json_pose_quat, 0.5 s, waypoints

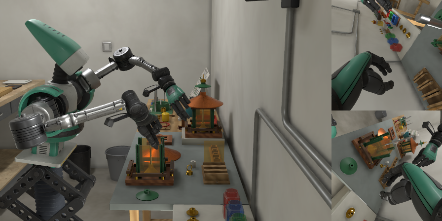R 471 -297 241, 46 6 -89, -14 99 0, 19, tips 15 30 125, 23 64 126, 6 64 125, -10 40 66, -21 40 60. L 583 -30 276, 60 -2 -80, -2 100 -4, 20, tips 15 -29 125, 24 -64 125, 7 -64 125, -10 -40 66, -21 -40 59. Base. Camera 573 -1692 700, -4 97 -23, 100 4 -1
{"right": {"position": [0.471, -0.297, 0.241], "rotation": [0.239, -0.068, 0.968, 0.015], "gripper": 0.019, "thumb": [0.015, 0.030, 0.125], "index": [0.023, 0.064, 0.126], "middle": [0.006, 0.064, 0.125], "ring": [-0.010, 0.040, 0.066], "little": [-0.021, 0.040, 0.060]}, "left": {"position": [0.583, -0.030, 0.276], "rotation": [0.315, -0.016, 0.949, -0.016], "gripper": 0.020, "thumb": [0.015, -0.029, 0.125], "index": [0.024, -0.064, 0.125], "middle": [0.007, -0.064, 0.125], "ring": [-0.010, -0.040, 0.066], "little": [-0.021, -0.040, 0.059]}, "base": [0.000, 0.000, 0.000]}

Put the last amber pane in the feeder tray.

{"right": {"little": [-0.021, 0.039, 0.060]}, "left": {"position": [0.689, 0.055, 0.252], "rotation": [0.338, -0.003, 0.941, -0.002], "ring": [-0.010, -0.041, 0.066], "little": [-0.021, -0.039, 0.059]}}
